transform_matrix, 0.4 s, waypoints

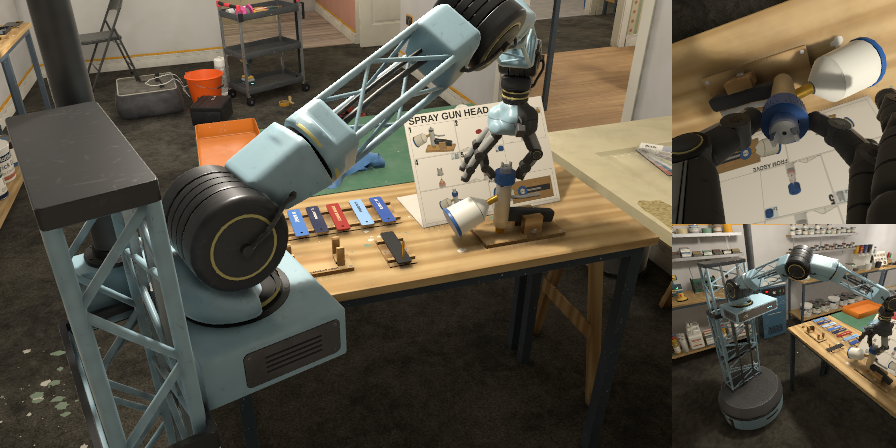R 873 298 986, -1 1 -100, -81 59 2, 44, tips 0 -34 176, 30 99 175, 0 33 178, -30 99 175. Base. Camera -149 -696 1628, 42 76 -49, 87 -50 -4
matrix: -0.593 -0.805 -0.014 0.873 -0.805 0.593 0.010 0.298 0.000 0.017 -1.000 0.986; gripper: 0.044; thumb: 0.000 -0.034 0.176; index: 0.030 0.099 0.175; middle: 0.000 0.033 0.178; ring: -0.030 0.099 0.175
base: 0.000 0.000 0.000

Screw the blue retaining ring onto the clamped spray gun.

matrix: -0.982 -0.191 -0.009 0.872 -0.191 0.982 0.006 0.298 0.008 0.008 -1.000 0.986; gripper: 0.029; thumb: 0.000 -0.025 0.174; middle: 0.000 0.017 0.174
